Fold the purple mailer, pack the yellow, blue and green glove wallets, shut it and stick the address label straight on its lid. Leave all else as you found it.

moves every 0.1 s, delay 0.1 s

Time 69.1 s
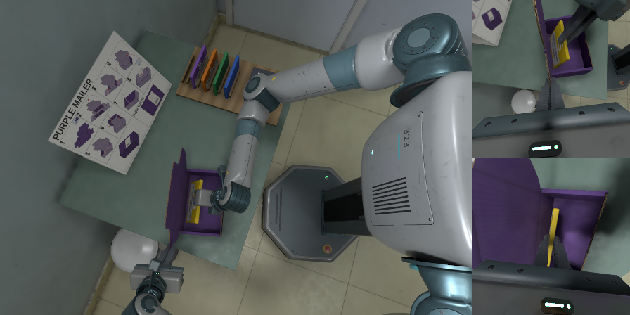C576 R464743270451587504587550493011e522693349 L448727235504587550600500492002e517676155

hold
hold
hold
R501499501
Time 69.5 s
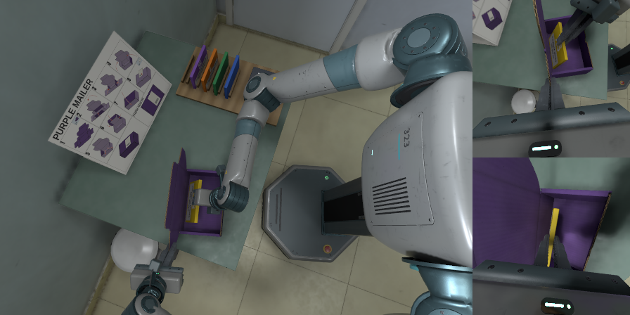C576 R464743271450587504587550493011e522693349 L448727235504587550600500492002e517676155

hold
L501499502
R501500502 L502499502
hold
L502499502
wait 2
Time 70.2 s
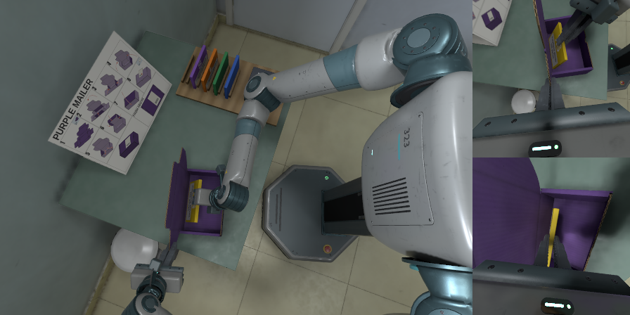C576 R464743271450587504587550493011e522693349 L449727235504587550600500492002e517676155

R500499501501500500540
R498501501500500499540
R497501501500500498540
R498503501500500496517
R503509500500500494500
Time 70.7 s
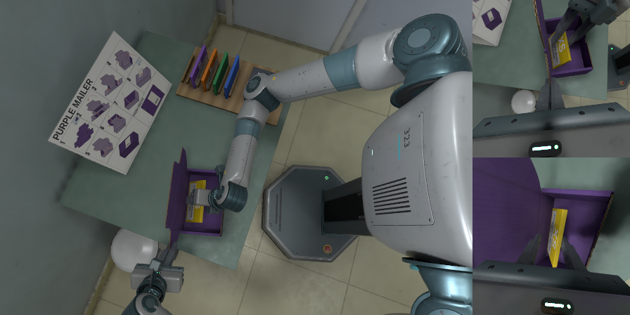C576 R463744271452588504587548493062e522693349 L449727235504587550600500492002e517676155

R509515500499500492500
R512521500499500490500
R512523500499500490500
R511524500500500489500
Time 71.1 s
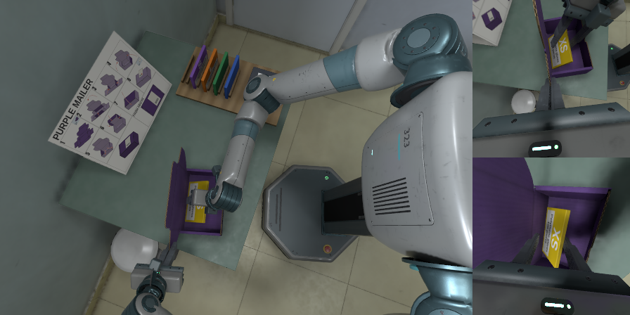C576 R465749271461592503592540493062e523694348 L449727235504587550600500492002e517676155

R510523501500500490500
R510516501499500493500
R510503501
R510470502
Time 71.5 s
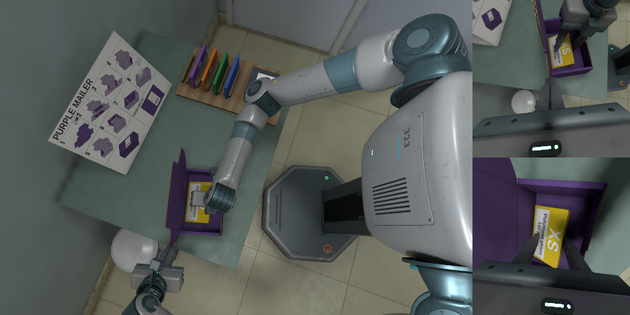C576 R468757270470595503595530492061e524695347 L449727235504587550600500492002e517676155

R507438506e482481508
R505424520501500502500
R504430539501500505500
R505450564501501508500
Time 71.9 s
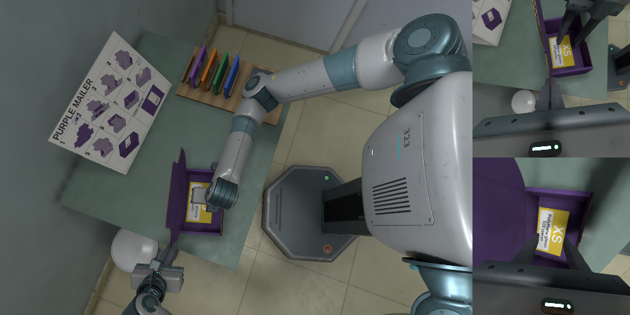C576 R471739273469595502595531492061e519689353 L449727235504587550600500492002e517676155

R504466583501501511500
R505477596501501513500
R506481600501500513500
R509484600501501510500
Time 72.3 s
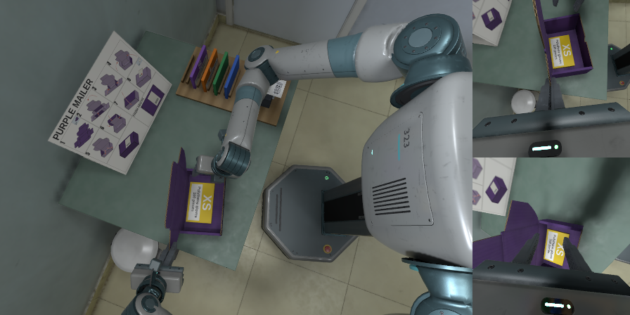C576 R472727300458590503590543492061e529684381 L449727235504587550600500492002e517676155

R511487599500502505500
R517492598499505495500
R522496597498507487500
R526498596497509481500
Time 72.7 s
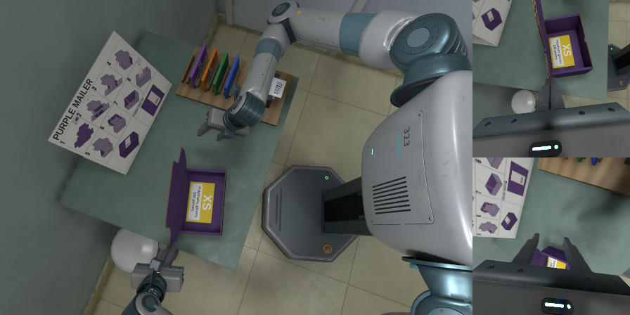C576 R477723334455589504588545489061e547672409 L449727235504587550600500492002e517676155

R528500596497510479500
R528500596496510478500
R529500595496510478500
R528499595496510479500
